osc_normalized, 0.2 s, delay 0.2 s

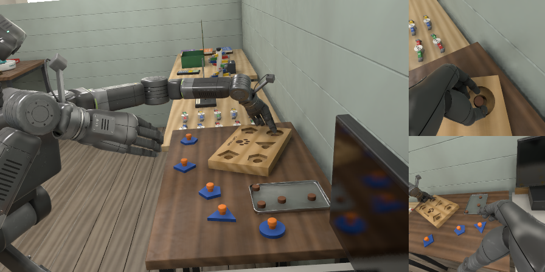R 461 -21 1096, -24 73 -64, 96 29 -2, 96, tips 15 -12 123, 21 106 124, 4 106 125, -13 107 122, -28 104 102. L 633 636 870, 51 -8 -85, 16 -97 19, 13, tips 15 -27 125, 15 -67 125, 6 -43 73, -10 -41 65, -21 -40 59. Camera 878 -621 1377, -36 85 -38, 93 35 -8

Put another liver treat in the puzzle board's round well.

[0.000, 0.000, 0.000, 0.000, 0.000, 0.000, -1.00, 0.000, 0.000, 0.000, 0.000, 0.000, 0.000, 0.000, 0.000, 0.000, 0.000, 0.000, 0.000, 0.000, 0.000, 0.000, 0.007, -0.004, -0.003, -0.012, -0.006, -0.006, 0.71, 0.000, 0.000, 0.000, 0.000, 0.000, 0.000, 0.000, 0.000, 0.000, 0.000, 0.000, 0.000, 0.000, 0.000, 0.000]
